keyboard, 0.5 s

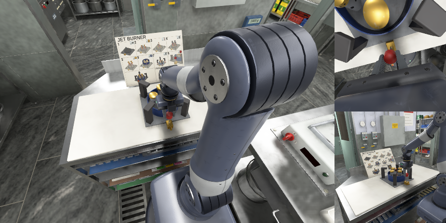R 9 532 396, -1 100 -1, 97 1 24, 33. Base. Head -14 52. Camera 647, 0 79 61, 100 0 0

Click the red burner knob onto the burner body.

> d4 f28 x33
